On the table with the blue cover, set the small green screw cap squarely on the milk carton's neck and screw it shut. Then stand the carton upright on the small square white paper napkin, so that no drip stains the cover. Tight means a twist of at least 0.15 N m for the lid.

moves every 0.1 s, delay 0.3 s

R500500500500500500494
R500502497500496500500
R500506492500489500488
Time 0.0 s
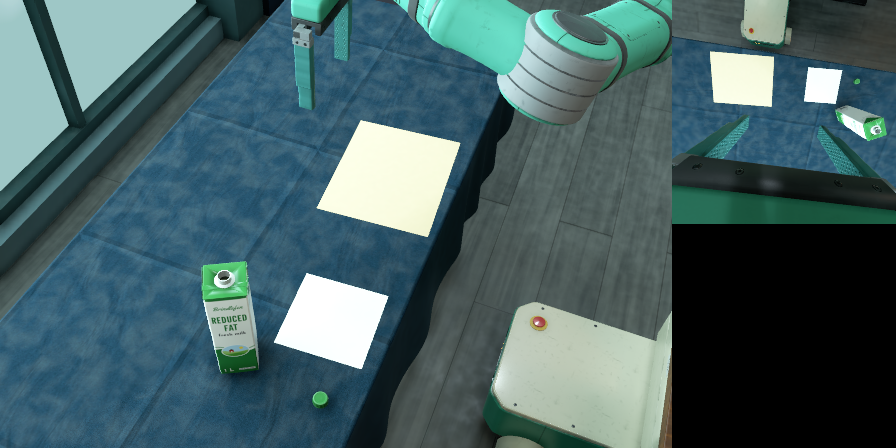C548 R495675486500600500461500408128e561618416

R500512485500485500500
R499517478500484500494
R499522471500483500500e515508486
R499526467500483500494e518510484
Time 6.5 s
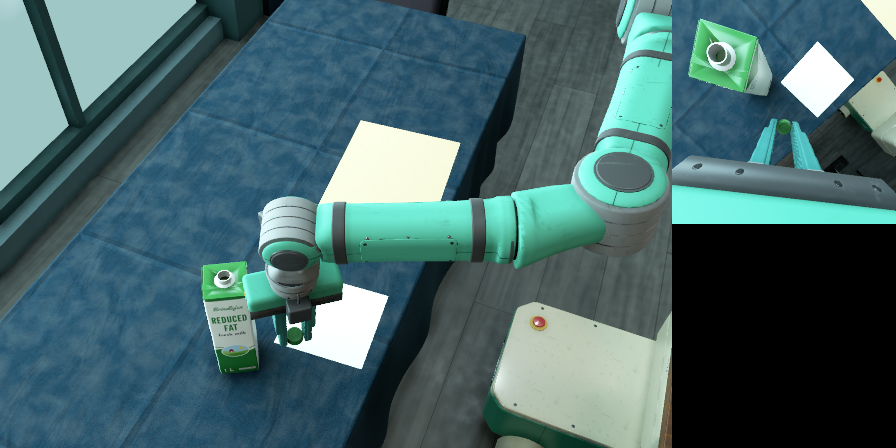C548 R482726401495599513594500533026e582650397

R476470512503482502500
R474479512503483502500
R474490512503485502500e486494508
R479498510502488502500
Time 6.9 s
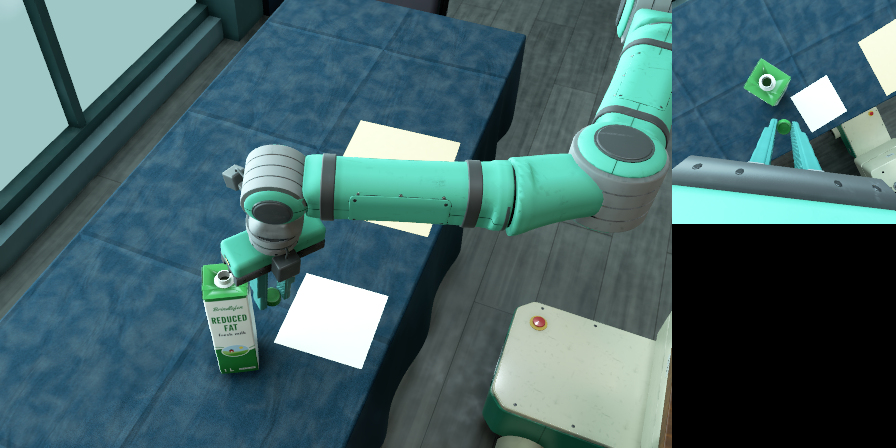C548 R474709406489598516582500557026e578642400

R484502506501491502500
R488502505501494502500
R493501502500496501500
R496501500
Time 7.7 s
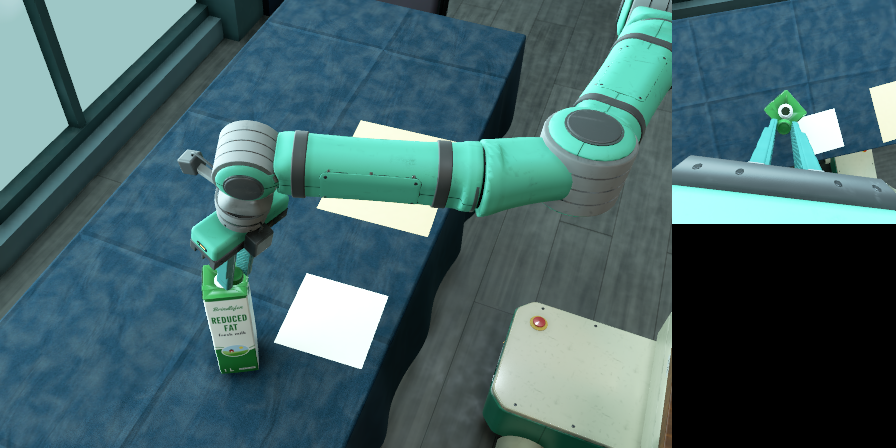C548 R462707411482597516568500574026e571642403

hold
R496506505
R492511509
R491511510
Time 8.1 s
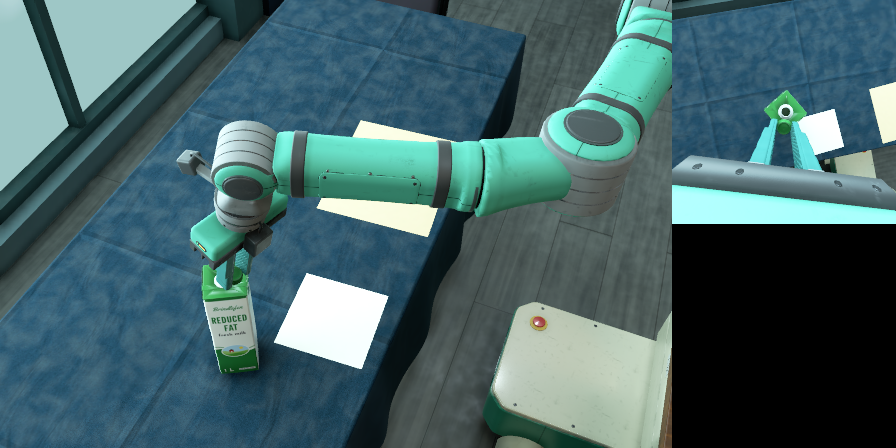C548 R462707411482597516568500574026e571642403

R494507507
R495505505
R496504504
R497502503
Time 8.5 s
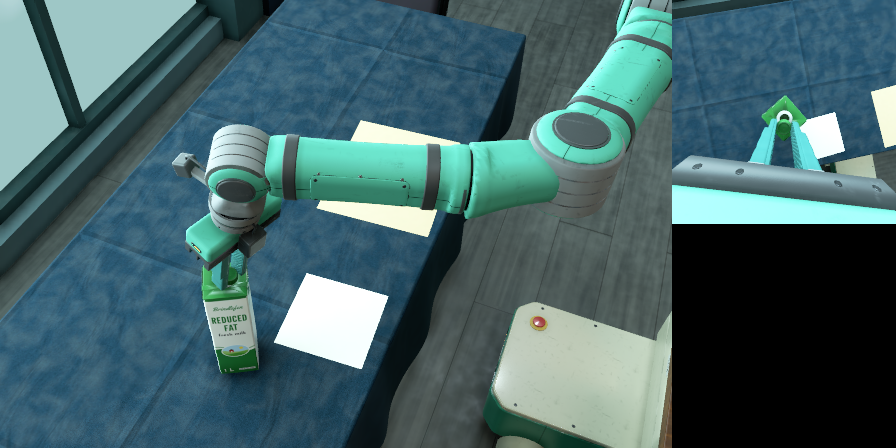C548 R459711414483597516568500574026e568644405

R497501502
R497500503
R498500502
R499501501
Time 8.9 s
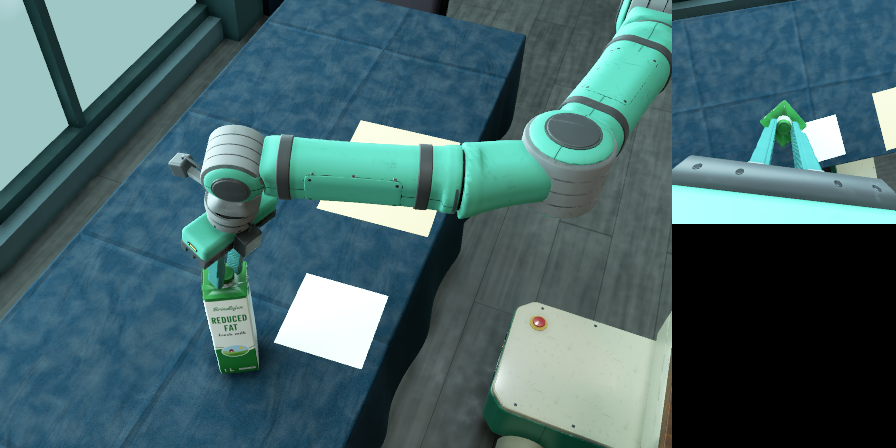C548 R457712415482597516568500574026e567645406

R499502500499500499500
R499502500496500496500
R500502500493500493500
R501502501492500492500e480487516
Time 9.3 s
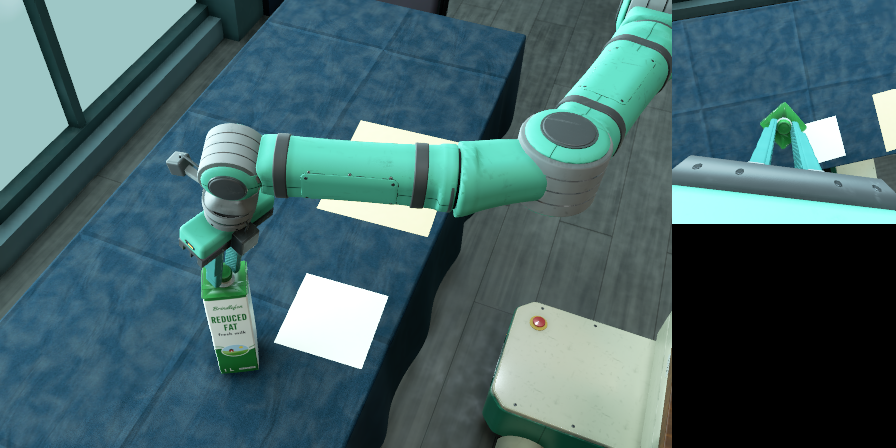C548 R457713416483597516568500574026e566645407

R501502500492500491500
R501501499493500492500
R501501498494499494500
R501501498
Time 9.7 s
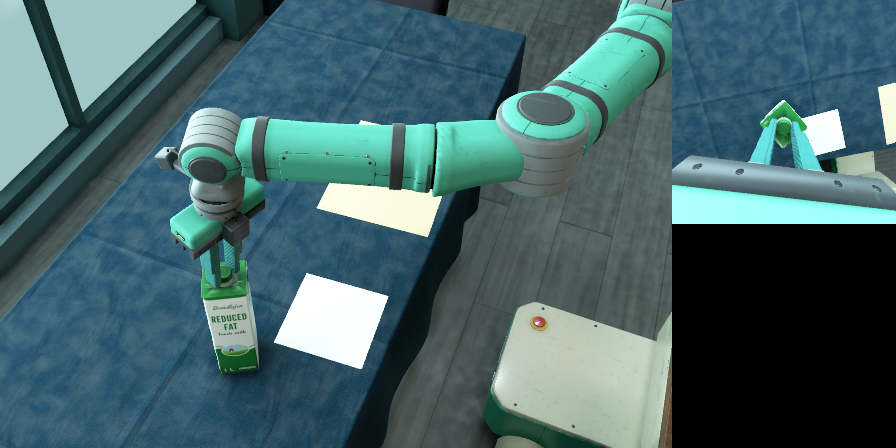C548 R457713416494600505568500573026e558641413

R501501498
R500501500
R500501501
R499501502
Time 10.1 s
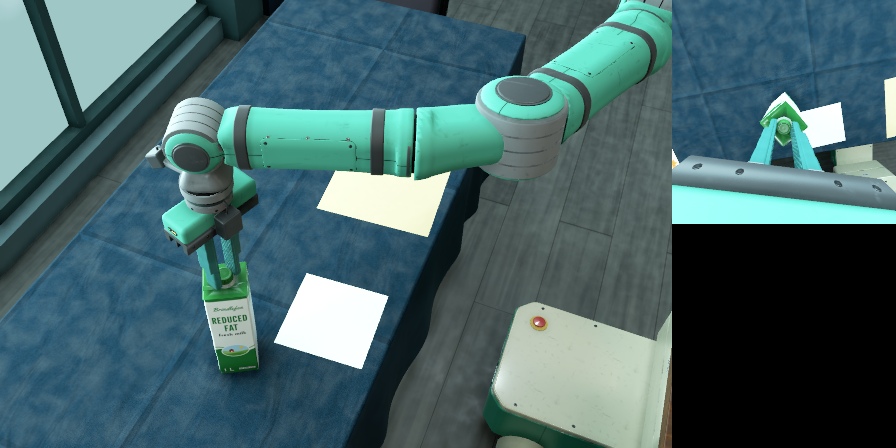C548 R457713415499600501567500574026e555640416

hold
hold
R500502500500509500500
R501504500500519500500
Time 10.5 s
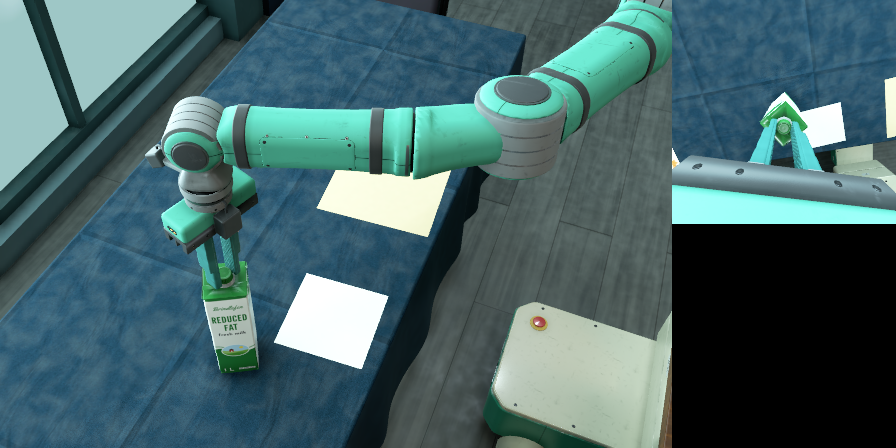C548 R457714416500600500567500574026e554640417

R501504500500535500500e501503499
R501505500500549500500e500503500
R500505500500555500500e500504500
R501506500500556500500e500505500
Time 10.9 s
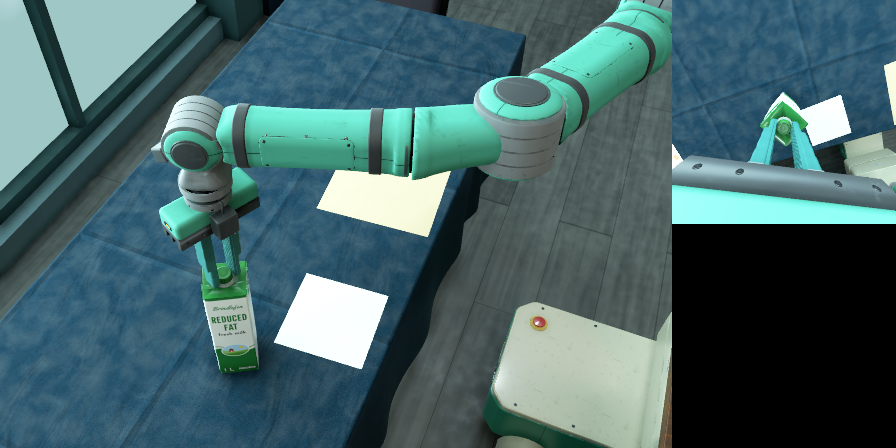C548 R457714416500600500585500552026e554640416

R501506500500557500500e500505499
R501506500500557500500e500506499
R501506500500557500500e500506500
R501507500500557500500e500505500
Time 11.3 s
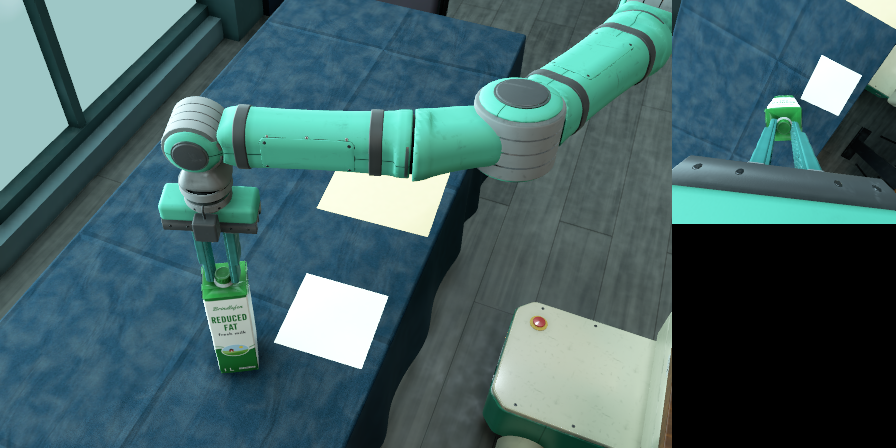C548 R457714416500600500596500473026e554641416

R500507500500557500500e500505499
R500507500500557500500e500506499
R501508500500557500500e500506499
R501508500500557500500e501506499
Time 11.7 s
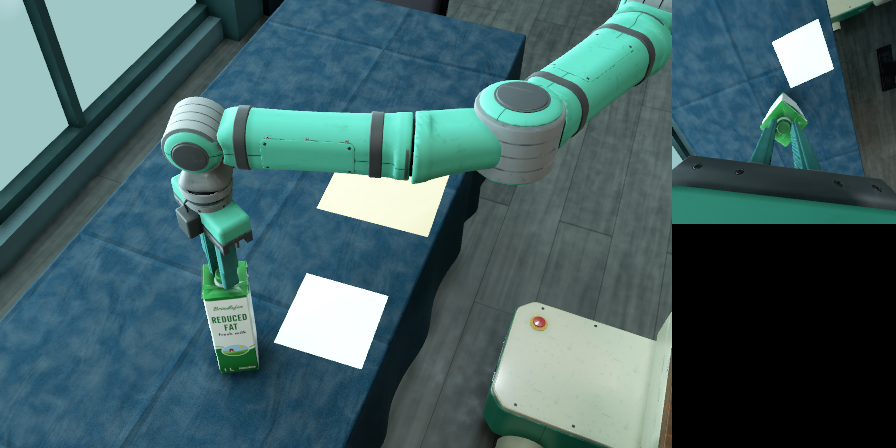C548 R457714416500600500545500411026e554642416

R501508499500557500500e501506499
R501509499500557500500e500506499
R501509499500557500500e500506499
R501509499499557500500e500506499
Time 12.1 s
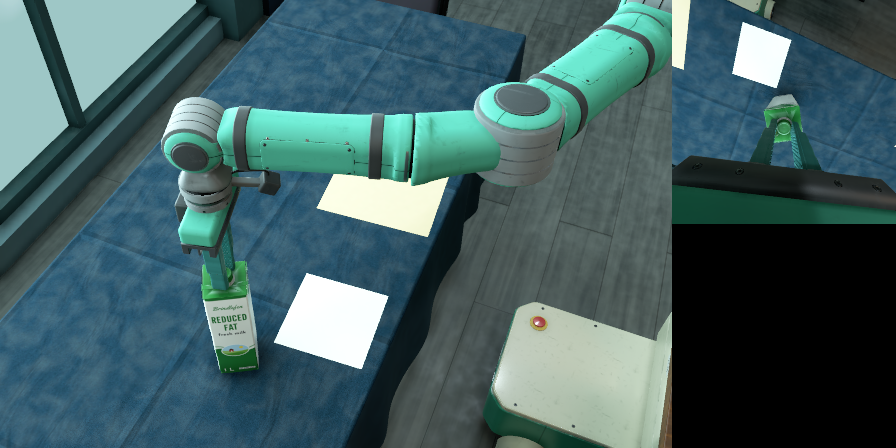C548 R457714416500600500463500407026e554643416

R500510499499557500500e500506499
R500510499500557500500e500506500
R500510500500557500500e500507499
R500511499500556500500e500507499
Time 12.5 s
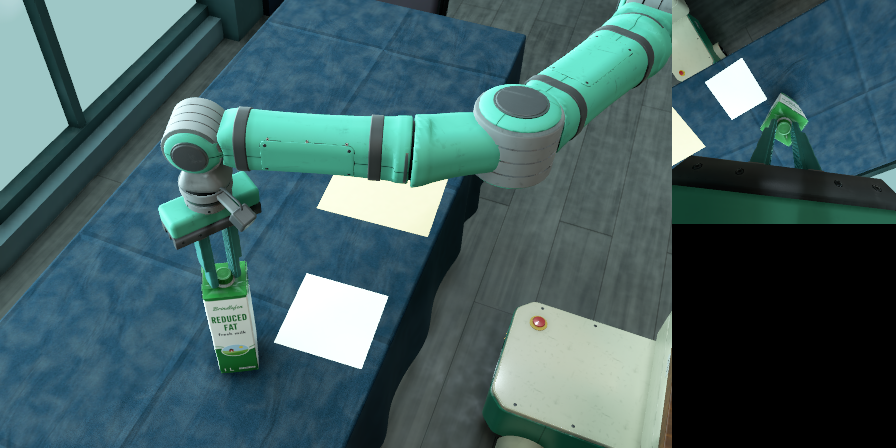C548 R457714416500600500406500465026e554643416

R500511499500550500500e500506499
R500511499500543500500e501506499
R500511499500533500500
R500511499500524500500
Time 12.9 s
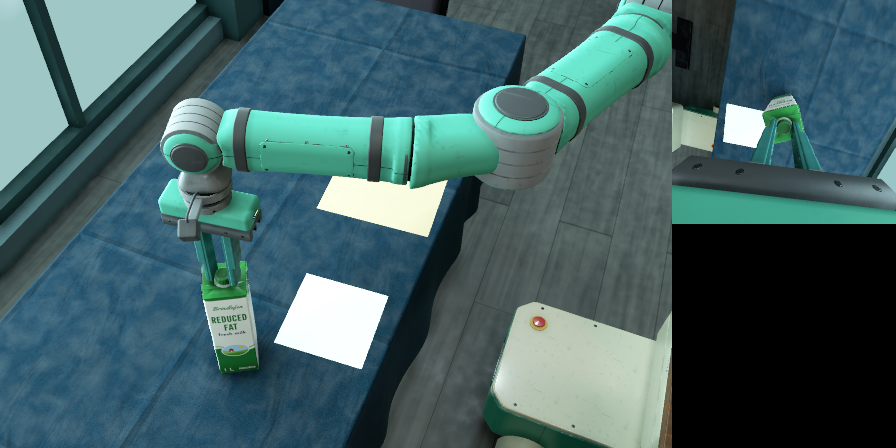C548 R457714416500600501409500542026e554644416

R500511499499519500500
R500511500499516500500
R500511500500513500500
R500511501501511500500
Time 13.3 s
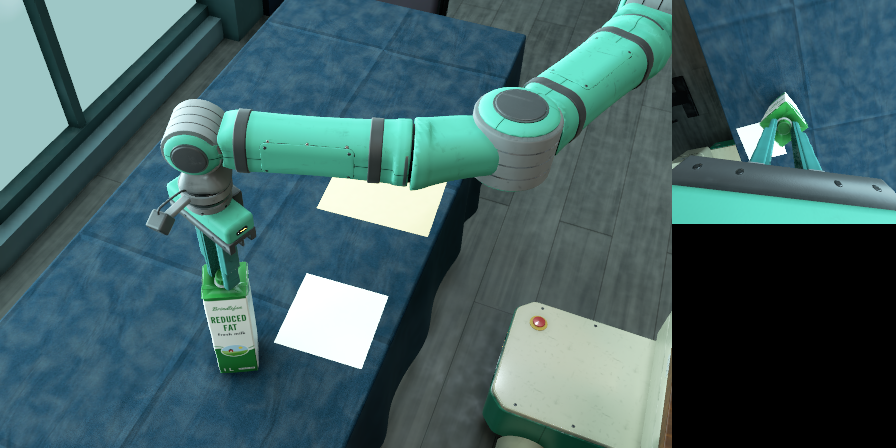C548 R457714416500600500432500573026e554645416

hold
R500510501500504500500
hold
hold
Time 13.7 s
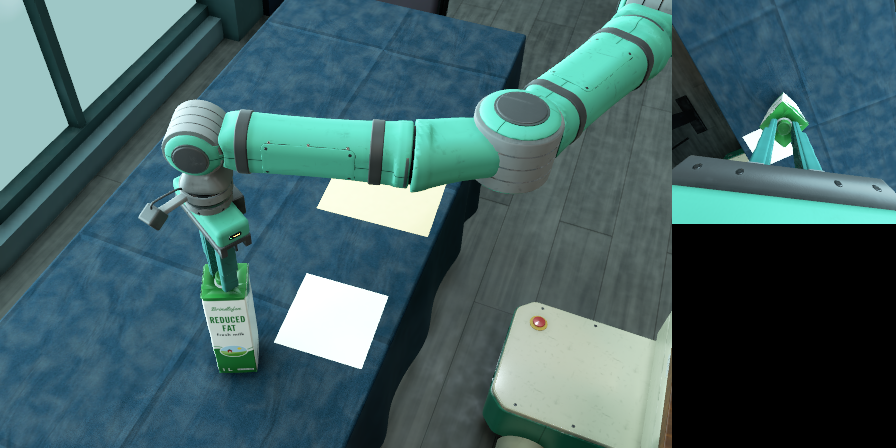C548 R457715415500600500442500582026e554645416

R500504501
R500497501
R501491501e500492500
R504484502
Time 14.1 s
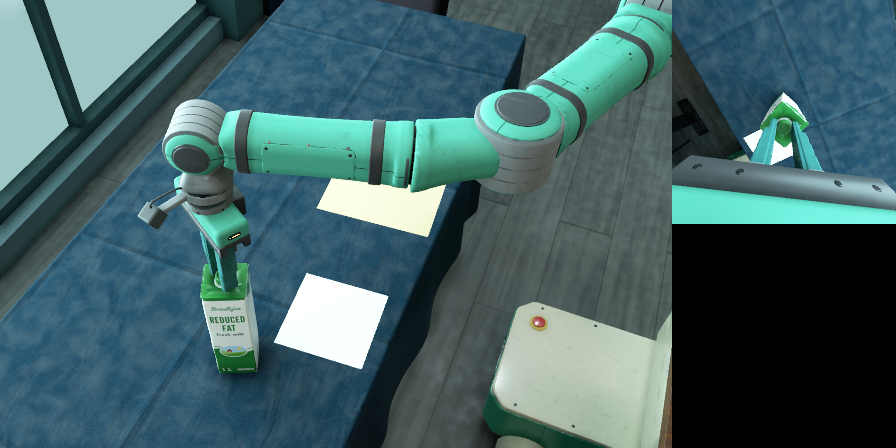C548 R457715415500600500443500582026e554645416

R513480506500499500500
R523482512
R533486516
R539491519501499499500e532493477
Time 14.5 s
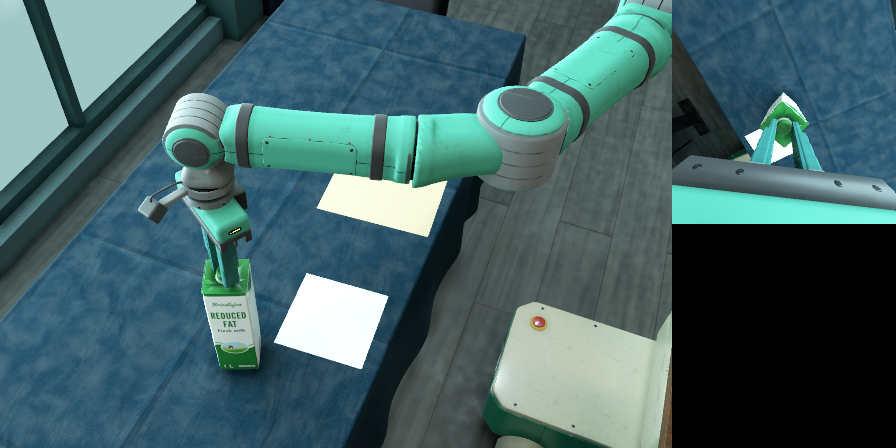C548 R459711417499600500444500583026e557642414

R543495520501498499500e534494478
R544497521e533496480
R544496521e532497483
R542497521501499500500e530497485
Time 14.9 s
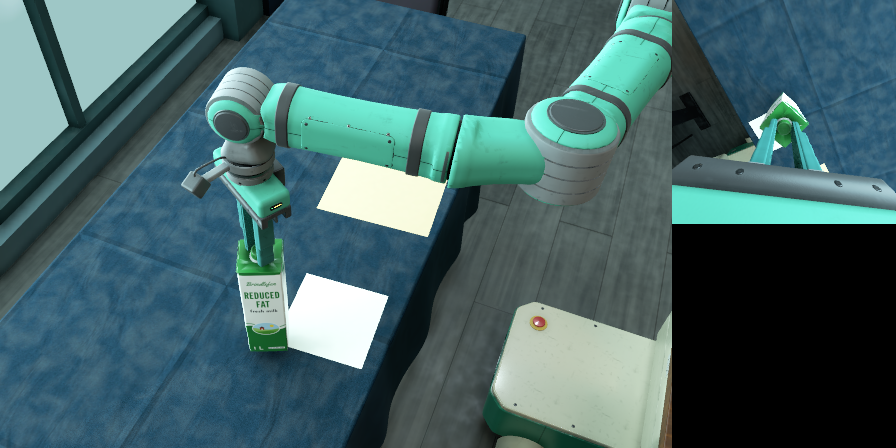C548 R475708424500600500442500581026e570640404

R536501518501498499500e525499488
R529504514501498499500e519502491
R519509508e512505495
R509511504500499500500e506506497
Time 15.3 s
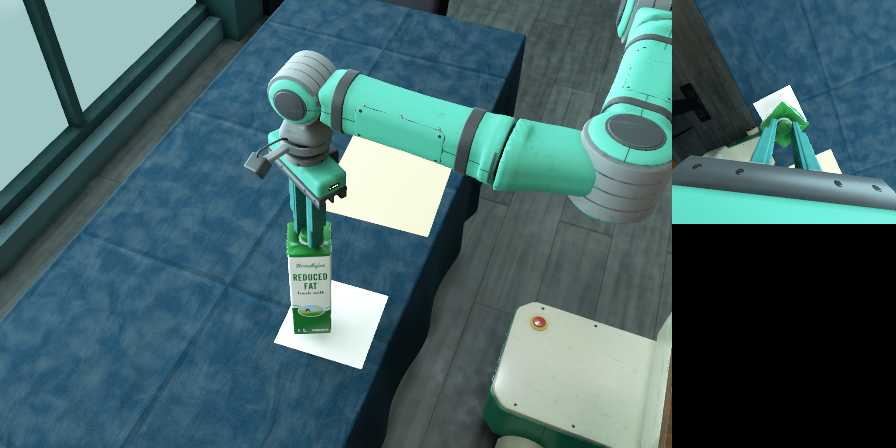C548 R493709433499600500441500581026e583639397

R503510502e501505499
R501506501e500503500
R500503500e500502500
R499500501e499501500
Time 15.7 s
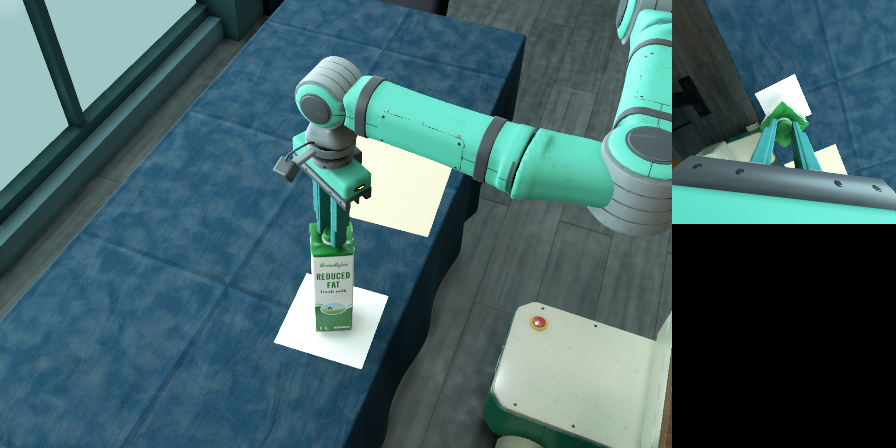C548 R498714435500600500440500580026e587642396

R499501501e499501500
R501501499e502501499
R500501500e501501499
Re499501500
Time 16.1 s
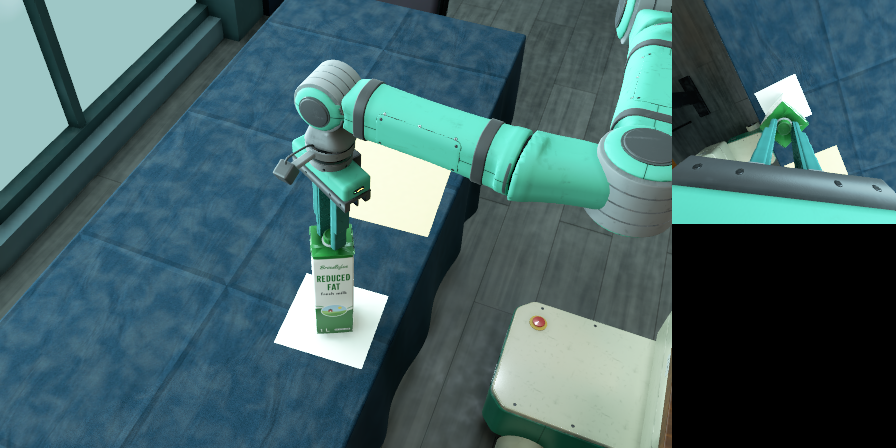C548 R498715435500600500440500580026e586642396

hold
hold
R500497500
hold
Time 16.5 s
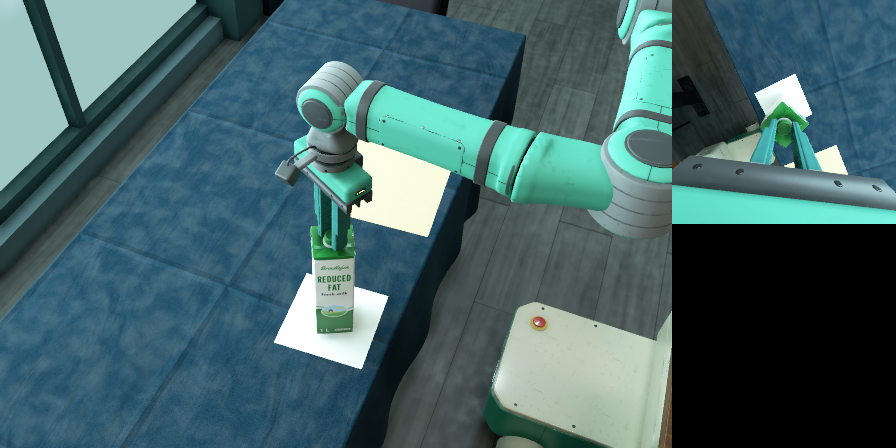C548 R498715435500600500440500580026e587642396

hold
hold
R501500499500500500524
hold
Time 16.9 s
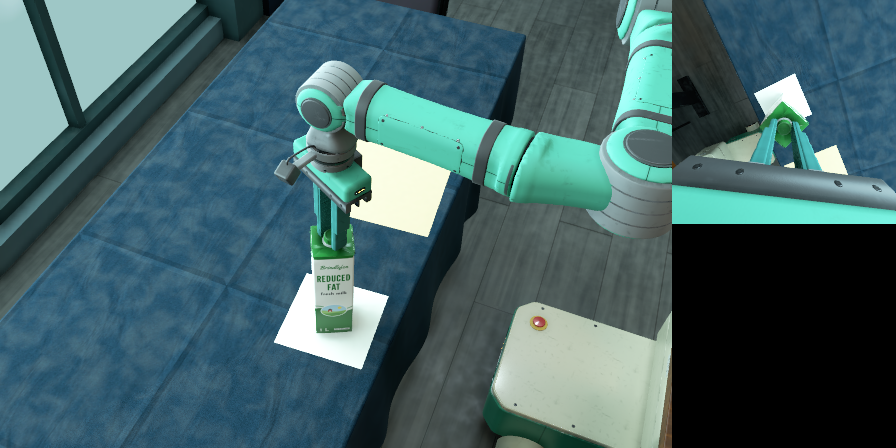C548 R498715435500600500440500580026e587643396

hold
R500500501
hold
R500493500
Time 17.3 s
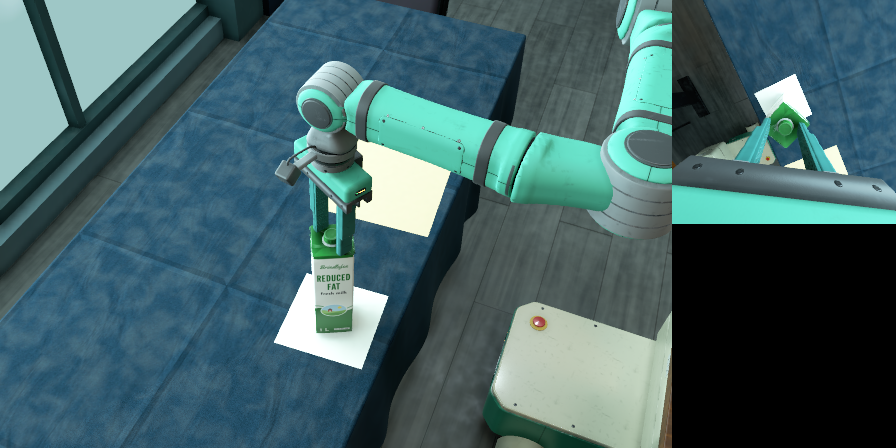C548 R498715435500600500440500580050e587643396

R500484500
R500471500
R499460500e500476503
R500459500e500474503
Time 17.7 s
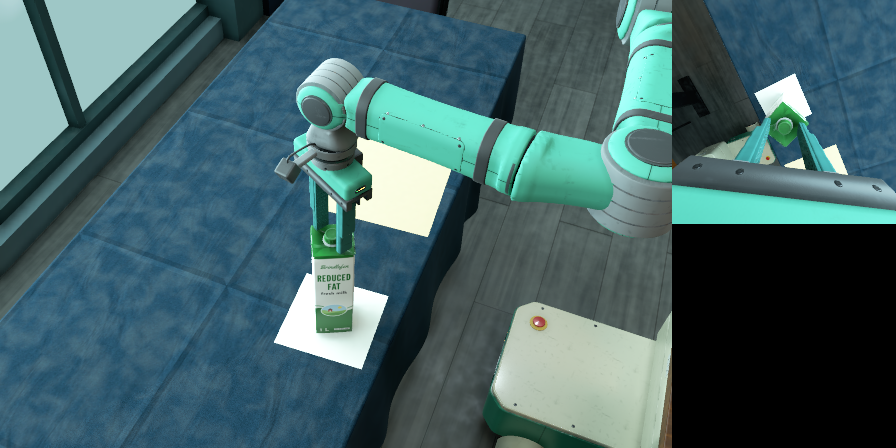C548 R498711435500600500440500580050e587641396

R500469501e500481503
R500483500
R500493500
hold
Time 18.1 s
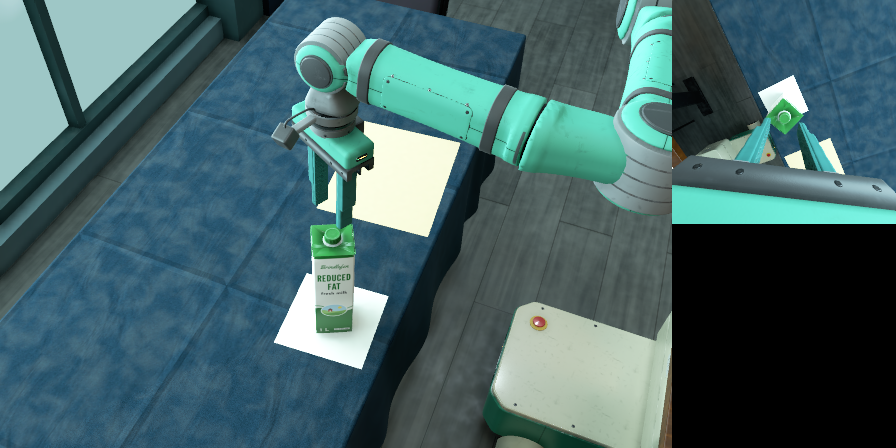C548 R498696435500600500440500580050e587632397

hold
hold
hold
hold
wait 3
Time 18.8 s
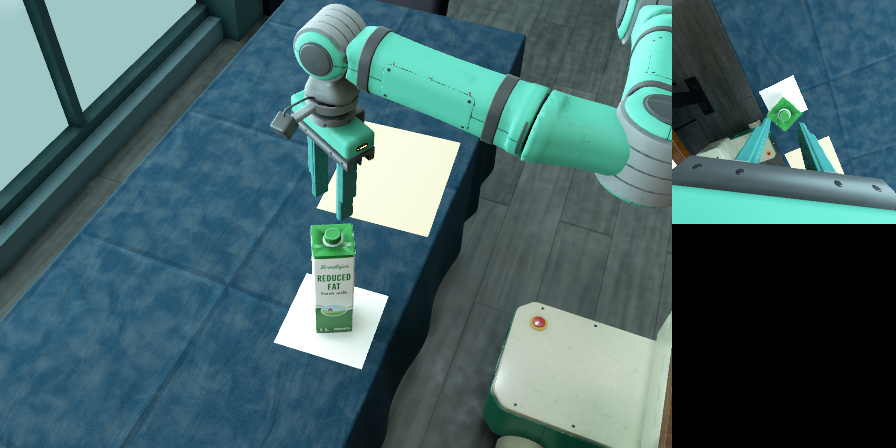C548 R498694435500600500440500580050e587631397

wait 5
R500500500
hold
hold
hold
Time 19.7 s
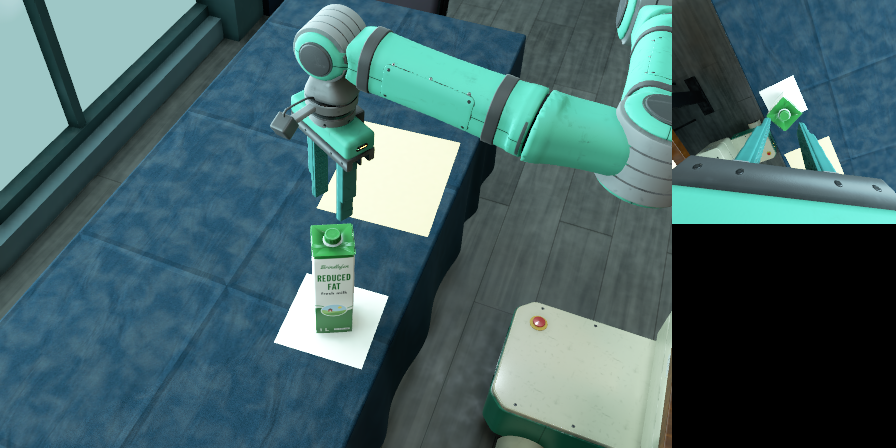C548 R498694435500600500440500580050e587631397

done
